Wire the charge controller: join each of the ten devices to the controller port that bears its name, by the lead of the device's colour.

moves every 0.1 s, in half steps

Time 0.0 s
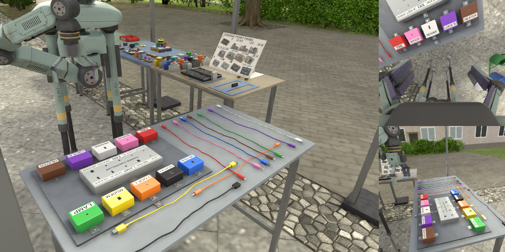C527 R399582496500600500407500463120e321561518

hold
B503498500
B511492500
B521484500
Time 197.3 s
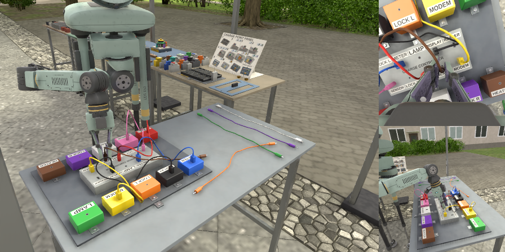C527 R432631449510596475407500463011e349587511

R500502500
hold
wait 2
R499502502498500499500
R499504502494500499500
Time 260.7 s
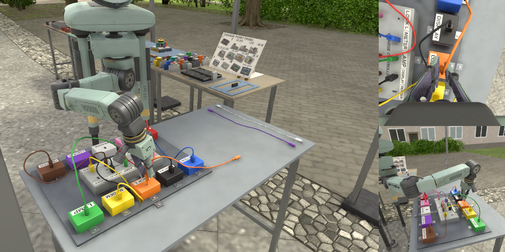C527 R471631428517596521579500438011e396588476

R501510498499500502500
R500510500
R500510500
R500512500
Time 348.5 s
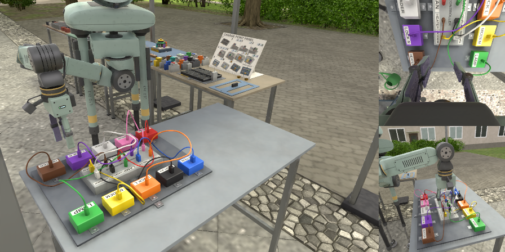C527 R410606432504600504567500426050e360565506

R544502477508500491467
R544504477508500491500
R542514480510500490500
R534524485510500490500
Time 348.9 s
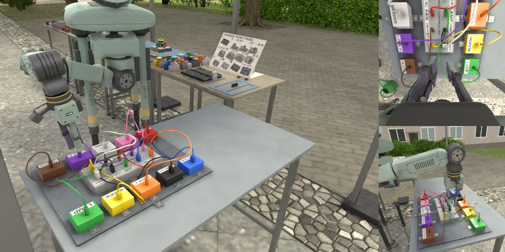C527 R419609428512599512567501426022e367568497

R523536492508500491500
R512544500505500491500
R506548506505500491500
R506550506507500492500
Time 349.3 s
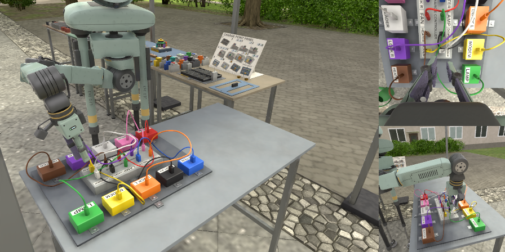C527 R422618428518597516567500426022e367575495

R511548509506500494500
R514542512
R514534515501500498500
R517524514
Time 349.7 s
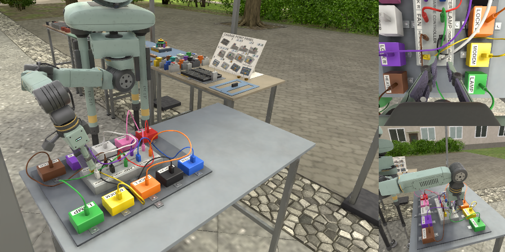C527 R425627431520596519567500426022e365580495

R517520514
R515520513
R513518514
R512514511
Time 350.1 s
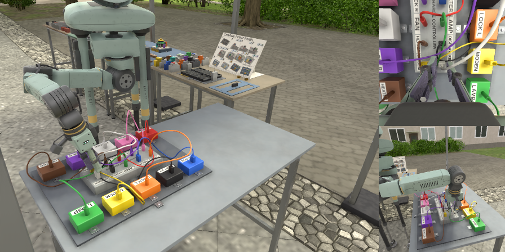C527 R428631433520596518567500426022e364581495

R508508507
R503504502
hold
hold
R502506501
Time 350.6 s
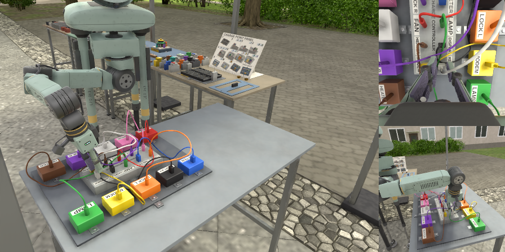C527 R429631434520596519567500426022e364582495

R501512503
R501516503
R502516501
R503516499
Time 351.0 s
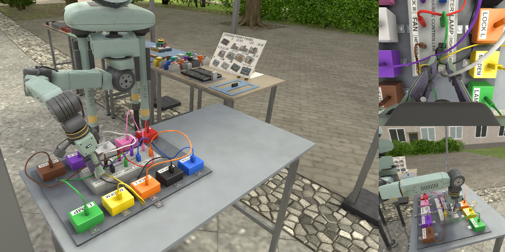C527 R429634434520596519567500426022e363583495

R502514501
R502508501
R500504500500502500488
hold
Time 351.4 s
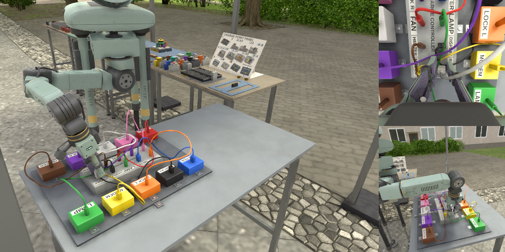C527 R430636434520596519567500426021e363584495

R500502500500500500500
hold
hold
hold
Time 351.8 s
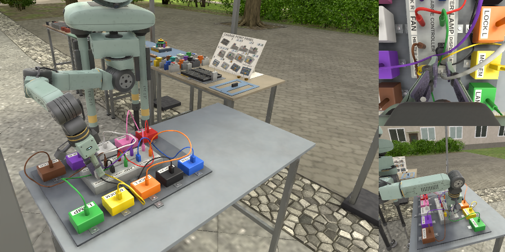C527 R429636434520596519567500426017e363584495

hold
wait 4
R502498501
R502494501
R502490501
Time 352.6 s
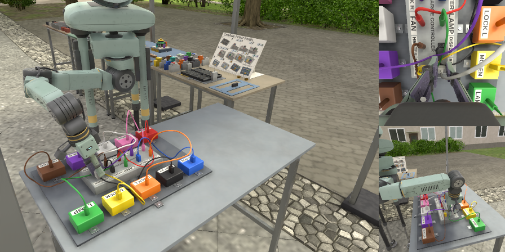C527 R430636434520596519567500426017e363584495

R500486500
R500484500
R500480500
R502480501
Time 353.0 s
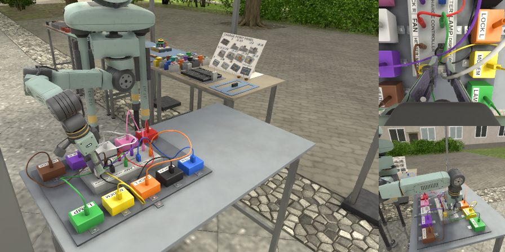C527 R430633434520596518567500426017e363583495

R500492500
R500496500
R500496500
hold
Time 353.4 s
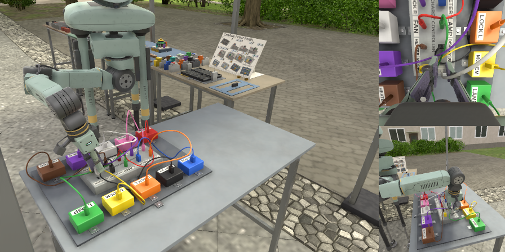C527 R430632434520596519567500426017e364582495

hold
hold
R499504502499500502500
R499506502496500502500
R499508502495500504500
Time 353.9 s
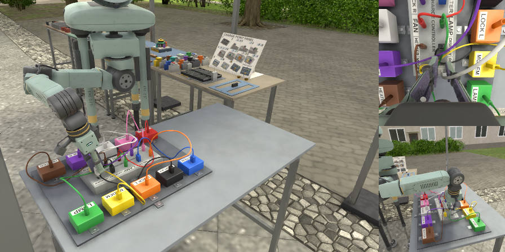C527 R430633434519597517567500426017e363582496

R501508503495500504500
R506506506
R511502509
R514500512
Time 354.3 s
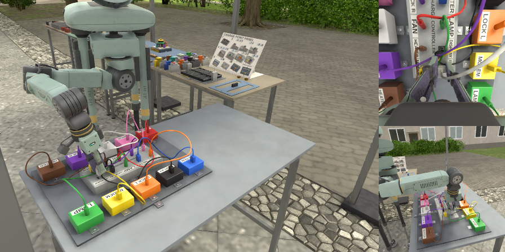C527 R431634436517597515567500426017e363581496

R515500513
R515500513
R515500511
R505500503
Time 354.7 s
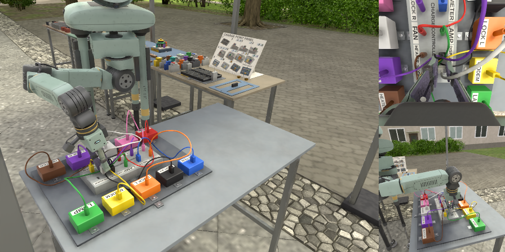C527 R433634438517597515567500426017e363581496

R496496495
R488494489
R485494487
R486494488
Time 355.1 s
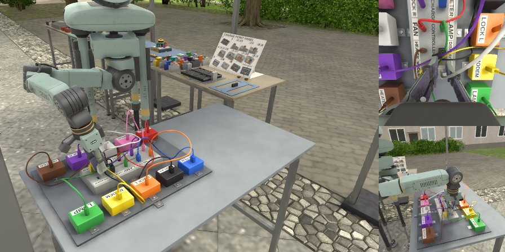C527 R431632436518597516567500426017e363581496

R489496491
R494496494
R497498498
R498498499
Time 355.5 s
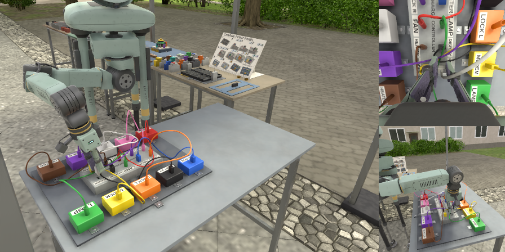C527 R430632435518597515567500426017e363581496

hold
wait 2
R500502500
R500504500499500502500
R500506500498500503500
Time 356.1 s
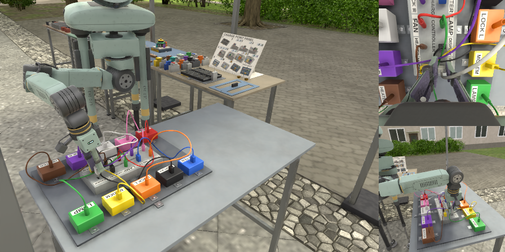C527 R430632435517597515567500426017e363580496

R500508500498500503500
R500510500498500503500
R500512500
R500512500
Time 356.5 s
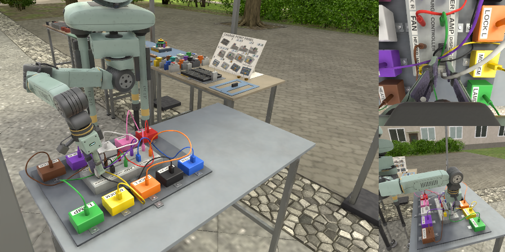C527 R430634435515598514567500426017e363580496

R500510500
R500512500
R500516500
R500518500
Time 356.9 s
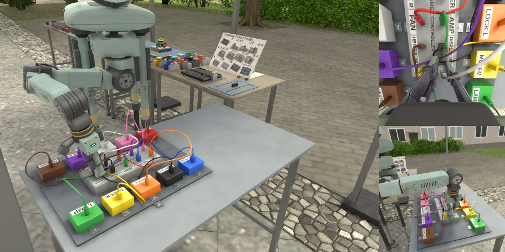C527 R430635435515598513567500426017e363581496

R500520500
R500524500
R500526500
R500524500
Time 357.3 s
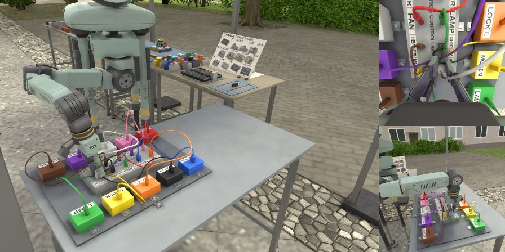C527 R430637435515598513567500426017e363582496

R500524500
R500526500
R500528500
R500532500
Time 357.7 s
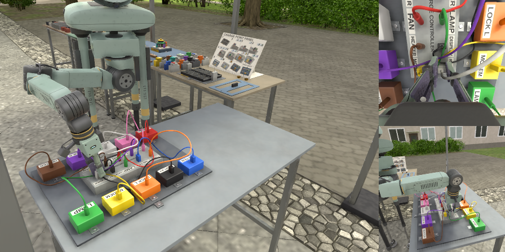C527 R430637435515598513567500426017e363582496

R499504497
R498502499
R500502500
hold
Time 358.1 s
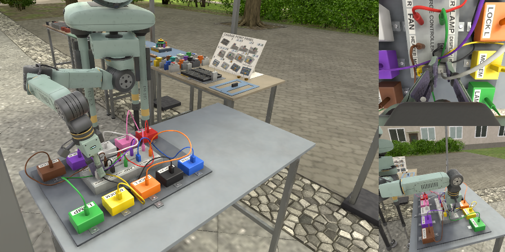C527 R430637435515598514567500426017e363582496

hold
hold
R499498502
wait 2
R500498500500500500510
hold
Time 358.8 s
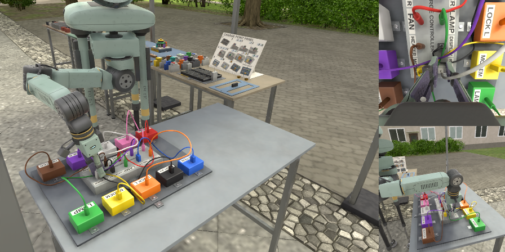C527 R430636435515598514567500426018e363582496

hold
R500500500
hold
hold
R498494499
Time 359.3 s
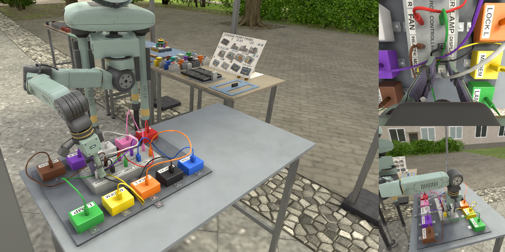C527 R430636435515598514567500426027e363581496

R497480498
R489458491
R480436484
R469430473
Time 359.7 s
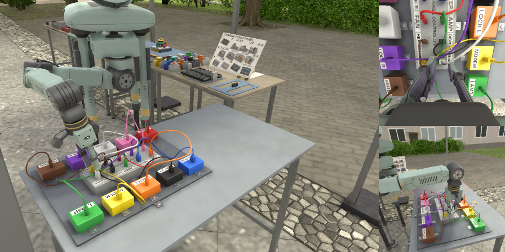C527 R427626432515598514567500426027e364577496

R459434463
R458448462
R470466471
R484482484
